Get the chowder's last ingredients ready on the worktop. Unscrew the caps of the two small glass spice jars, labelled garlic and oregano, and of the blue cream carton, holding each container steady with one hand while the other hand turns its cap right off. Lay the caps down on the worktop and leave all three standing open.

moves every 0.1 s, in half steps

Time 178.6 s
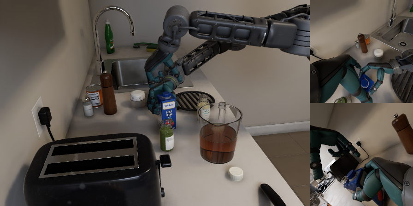C527 R506609458525528407404497474047t516510625i521572625m505572625r488572622e591576555 L506588458530594517595473482066t515508624i517399625m506455586r490459566e603549438

Lm500502492
Lm500501494
hold
hold
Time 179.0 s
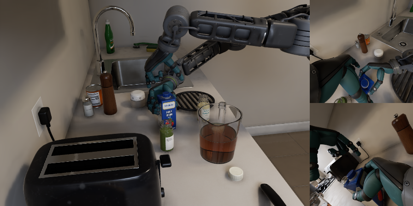C527 R506609458525528407404497474047t516510625i521572625m505572625r488572622e591576555 L506588458530594517595473482071t515512623i515395623m506457576r490459566e603549438

hold
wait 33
L502504500t500486502i500515502
L502506500t500482502i500519502
L500508500t500484501i500517501
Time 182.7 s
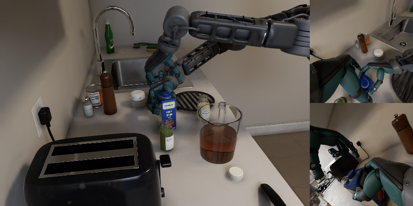C527 R506609458525528407404497474047t516510625i521572625m505572625r488572622e591576555 L506588458530594517595473482059t515505624i515404625m506457574r490459566e603549437

L500508500t500488500i500513500
L502508500500502500500t500487500i500513500
L502508500t500485500i500512500
L502508500i500512500
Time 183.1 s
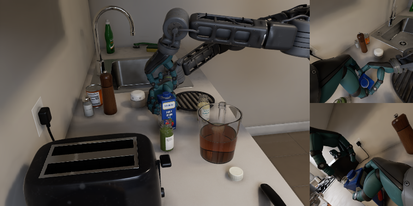C527 R506609457525528407404497474047t516510625i521572625m505572625r488572622e591576555 L506590457530594517594473482028t515484625i515425625m506457574r490459566e603550437

L502508500t500491500i500505500
L502506498t500498500i500504500
L502506500t500497500
L502508500t500498499i500504499
